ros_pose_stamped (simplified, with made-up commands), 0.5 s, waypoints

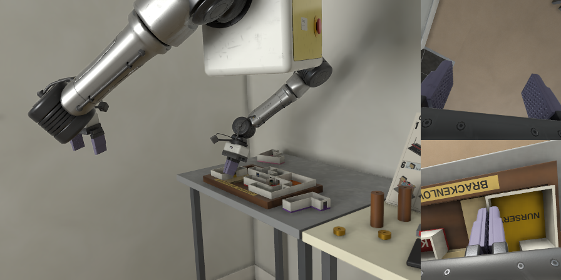R 315 -445 48, 24 38 -89, 85 -53 0, 2. L 561 0 233, 0 -16 -99, -98 18 -3, 94. Base. Camera -282 861 462, 45 -87 -20, -89 -44 -6
right_pose: {position: {x: 0.3153, y: -0.4455, z: 0.0477}, orientation: {x: -0.851, y: -0.472, z: -0.202, w: 0.113}}
right_gripper: {position: 0.0020}
left_pose: {position: {x: 0.5612, y: 0.0004, z: 0.2328}, orientation: {x: 0.637, y: -0.767, z: 0.062, w: 0.053}}
left_gripper: {position: 0.0940}
base: {forward: 0.0000, left: 0.0000, turn_left: 0.000}

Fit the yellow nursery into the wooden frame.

right_pose: {position: {x: 0.3147, y: -0.4455, z: 0.0467}, orientation: {x: -0.851, y: -0.472, z: -0.201, w: 0.113}}
right_gripper: {position: 0.0220}
left_pose: {position: {x: 0.5612, y: 0.0002, z: 0.2328}, orientation: {x: 0.637, y: -0.767, z: 0.062, w: 0.053}}
base: {forward: 0.0000, left: -0.0002, turn_left: 0.000}
